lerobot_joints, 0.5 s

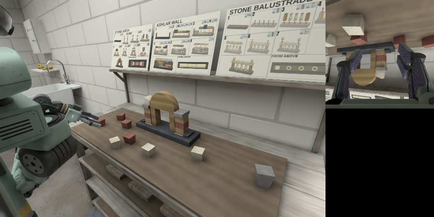R joints -116 47 42 141 -100 -101 7, 482 222 147, 73 -25 -64, 33 94 0, 72. Torso joints 600. Base. Camera 147 -535 498, 70 61 -37, 64 -77 -7
{"j1.pos": -116.2, "j2.pos": 47.2, "j3.pos": 42.5, "j4.pos": 141.2, "j5.pos": -100.3, "j6.pos": -100.9, "j7.pos": 7.4, "grip.pos": 60, "t1.pos": 600.5, "forward.pos": 0.0, "left.pos": 0.0, "turn_left.pos": 0.0}

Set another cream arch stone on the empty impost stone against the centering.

{"j1.pos": -116.3, "j2.pos": 47.1, "j3.pos": 42.5, "j4.pos": 141.2, "j5.pos": -100.2, "j6.pos": -100.9, "j7.pos": 7.4, "grip.pos": 60, "t1.pos": 600.5, "forward.pos": -35.2, "left.pos": -61.9, "turn_left.pos": -0.3}
